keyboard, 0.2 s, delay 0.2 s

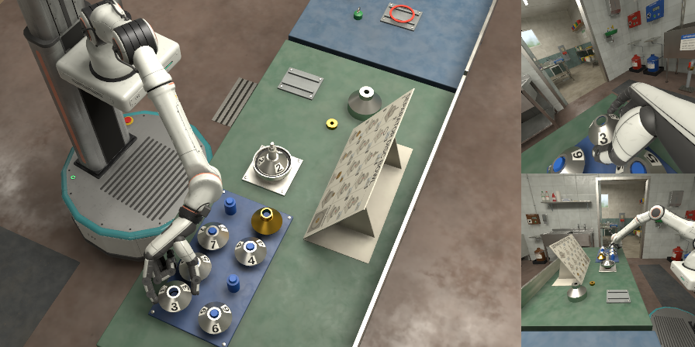R -261 1608 710, 17 62 -77, -97 -1 -23, 55, tips 21 15 177, 22 118 178, 9 63 90, -14 59 81, -31 59 74. Base. Camera 1671, -2 83 56, 100 2 0

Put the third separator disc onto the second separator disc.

> d10 r42 w17 q2 x15 thumb 1 1 -1 index 1 -2 -1 little -1 1 -2
